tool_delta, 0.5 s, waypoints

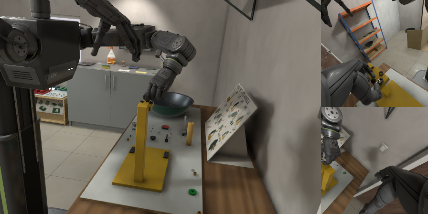R -96 74 545, 0 100 0, 99 0 -15, 81, tips 13 -10 103, 18 89 104, 3 90 105, -11 90 102, -24 88 86. L -14 243 751, -25 96 12, 42 0 91, 7, tips 14 -25 91, 15 -54 92, 5 -37 62, -8 -34 56, -18 -33 50. Base. Camera 538, 3 33 94, 100 -8 0

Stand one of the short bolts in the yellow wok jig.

R500500500500500500500 L498500505500500500499t500500500i499500500m500500499l500500500 B500500500
